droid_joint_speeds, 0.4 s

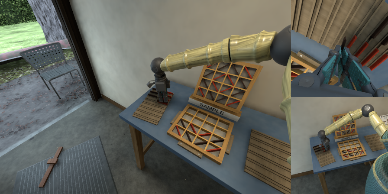R joints 117 16 54 93 111 74 -20, 798 -54 72, -1 -16 -99, 99 -11 1, 5. Torso joints 594. Base. Camera 172 -46 609, 76 13 -64, 14 -99 -4

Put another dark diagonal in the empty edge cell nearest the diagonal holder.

[0.14, 0.44, -0.07, 0.51, -0.22, -0.11, -0.37, 1.00, 0.000, 0.000, 0.000, 0.000]
